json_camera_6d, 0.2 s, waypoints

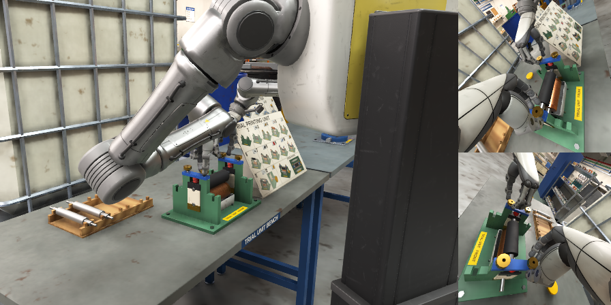R -20 0 1381, -1 96 28, -87 12 -47, 27, tips 15 29 134, 26 72 136, 6 72 136, -11 44 71. L -76 50 1183, -1 97 26, 16 26 -95, 27, tips 15 -29 134, 26 -72 135, 6 -72 135, -10 -43 71. Base. Camera 539, 2 -97 -26
{"right": {"position": [-0.020, 0.000, 1.381], "rotation": [0.487, 0.248, -0.837, -0.873, 0.124, -0.471], "gripper": 0.027, "thumb": [0.015, 0.029, 0.134], "index": [0.026, 0.072, 0.136], "middle": [0.006, 0.072, 0.136], "ring": [-0.011, 0.044, 0.071]}, "left": {"position": [-0.076, 0.050, 1.183], "rotation": [0.987, -0.033, 0.159, 0.162, 0.256, -0.953], "gripper": 0.027, "thumb": [0.015, -0.029, 0.134], "index": [0.026, -0.072, 0.135], "middle": [0.006, -0.072, 0.135], "ring": [-0.010, -0.043, 0.071]}, "base": [0.000, 0.000, 0.000]}

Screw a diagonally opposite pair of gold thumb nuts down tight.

{"right": {"position": [-0.021, 0.000, 1.380], "rotation": [0.835, 0.157, -0.527, -0.549, 0.210, -0.809], "gripper": 0.024, "thumb": [0.015, 0.032, 0.134], "index": [0.026, 0.068, 0.136], "middle": [0.006, 0.070, 0.136], "ring": [-0.011, 0.044, 0.071]}, "left": {"position": [-0.075, 0.052, 1.184], "rotation": [0.800, -0.136, 0.585, 0.600, 0.221, -0.769], "gripper": 0.026, "thumb": [0.015, -0.030, 0.134], "index": [0.026, -0.070, 0.135], "middle": [0.006, -0.071, 0.135], "ring": [-0.010, -0.043, 0.071]}, "base": [0.000, 0.000, 0.000]}
